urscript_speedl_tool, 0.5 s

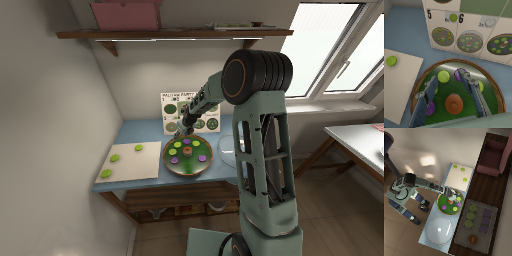R -67 575 574, -26 90 35, 81 1 58, 63. Camera 673, 0 66 75, 100 0 0

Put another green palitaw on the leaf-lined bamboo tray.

speedl(in_tool([0.104, -0.199, 0.051, 0.04, 0.01, -0.07]), a=5)
rq_move(139)
